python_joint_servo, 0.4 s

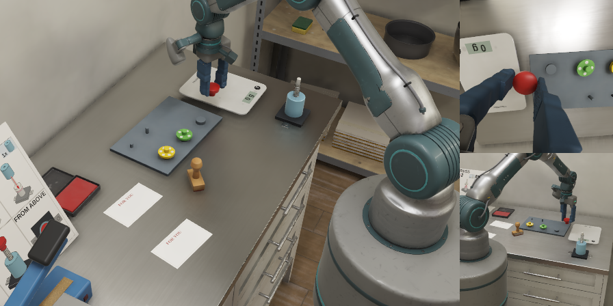R joints 2 53 76 0 51 -2, 699 -19 1003, 0 0 -100, 0 100 0, 40. Torso joints 318. Camera -330 865 1965, 54 -52 -66, -65 -76 7
arm.servo_j([0.028, 0.924, 1.319, -0.001, 0.896, -0.031])
arm.gripper.move(0.040)
torso.move(0.318)

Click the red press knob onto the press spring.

arm.servo_j([0.155, 0.754, 1.534, -0.007, 0.860, -0.153])
arm.gripper.move(0.029)
